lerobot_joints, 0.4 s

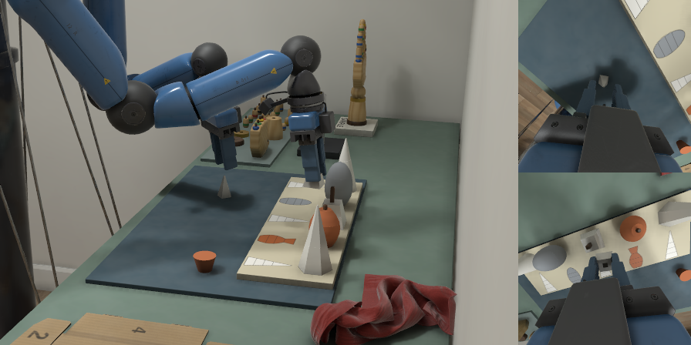R joints -22 28 85 -6 -104 29, 589 -31 894, 17 -3 -99, -14 -99 1, 27. L joints -24 -8 124 -9 -111 60, 371 127 851, 13 11 -99, 64 -77 0, 33. Torso joints 666. Base. Camera 789 -1463 1382, -20 93 -32, 98 22 1
{"right_j1.pos": -22.2, "right_j2.pos": 27.8, "right_j3.pos": 84.9, "right_j4.pos": -5.6, "right_j5.pos": -104.4, "right_j6.pos": 28.5, "right_grip.pos": 28, "left_j1.pos": -23.5, "left_j2.pos": -8.4, "left_j3.pos": 124.3, "left_j4.pos": -9.5, "left_j5.pos": -111.4, "left_j6.pos": 59.8, "left_grip.pos": 35, "t1.pos": 666.2, "forward.pos": 0.0, "left.pos": 0.0, "turn_left.pos": 0.0}

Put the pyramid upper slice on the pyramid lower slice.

{"right_j1.pos": -22.9, "right_j2.pos": 33.7, "right_j3.pos": 74.7, "right_j4.pos": -4.1, "right_j5.pos": -98.9, "right_j6.pos": 22.1, "right_grip.pos": 22, "left_j1.pos": -23.5, "left_j2.pos": -8.3, "left_j3.pos": 124.3, "left_j4.pos": -9.4, "left_j5.pos": -111.5, "left_j6.pos": 59.6, "left_grip.pos": 35, "t1.pos": 666.2, "forward.pos": -0.1, "left.pos": 0.0, "turn_left.pos": 0.0}
